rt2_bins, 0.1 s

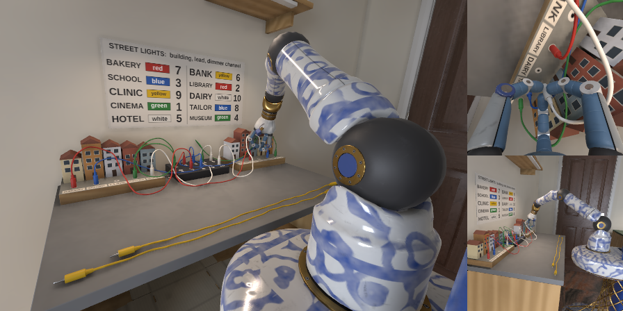R 655 -344 81, 35 -9 -93, 94 1 35, 8, tips 0 -12 140, 12 4 132, -11 2 133. Base. Camera -41 297 279, 79 -57 -25, -57 -82 4

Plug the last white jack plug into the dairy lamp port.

0 128 128 126 128 128 128 255 128 128 128 128 128 128 128 128 128 128 128 128
